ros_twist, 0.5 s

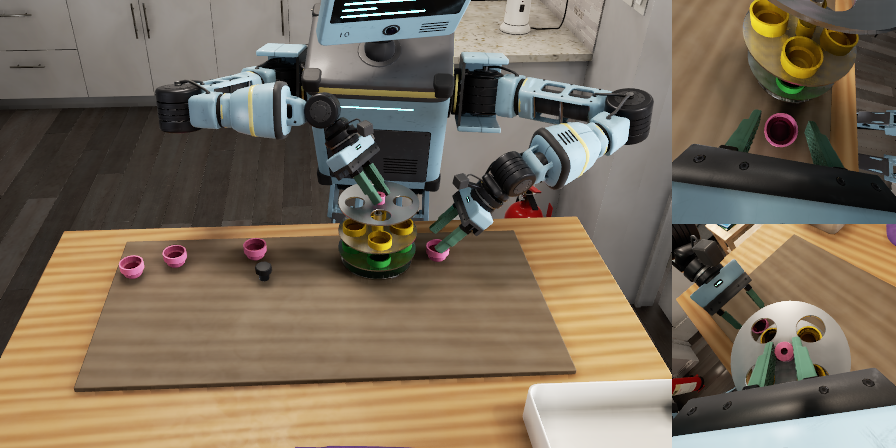R 437 28 180, 28 60 -75, 90 -43 0, 24. L 417 159 68, 10 -66 -74, -99 -17 1, 62. Base. Camera 1614 87 920, -82 -10 -57, -12 99 -1

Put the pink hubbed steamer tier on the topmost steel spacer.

right_twist: {linear: {x: 0.000, y: 0.000, z: -0.045}, angular: {x: 0.00, y: 0.00, z: 0.00}}
right_gripper: {position: 0.000}
left_twist: {linear: {x: 0.000, y: 0.000, z: -0.032}, angular: {x: 0.00, y: 0.00, z: 0.00}}
left_gripper: {position: 0.062}
cmd_vel: {linear: {x: 0.000, y: 0.000}, angular: {z: 0.000}}
